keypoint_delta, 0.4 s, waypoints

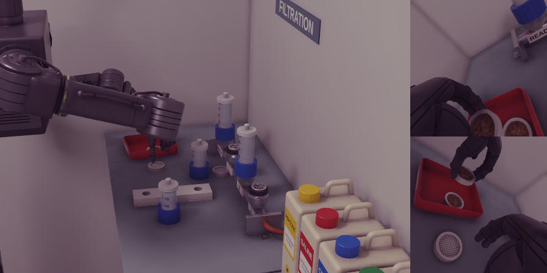R -134 777 1633, 0 100 0, 38 0 93, 64, tips 12 1 104, 20 78 105, 5 78 105, -8 34 56, -18 33 50. L -175 762 1785, 9 99 6, -77 11 -63, 41, tips 13 -11 105, 20 -64 105, 6 -67 105, -8 -34 48, -18 -34 44. Base. Camera 846, 0 41 91, 100 0 0

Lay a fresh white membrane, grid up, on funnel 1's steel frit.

R486515539508500501492500498t500500500i500500500m500500500r500500500l500500500 L488523537493496493469508478t501478495i499510498m500512497r500500500l500500500 B500500500
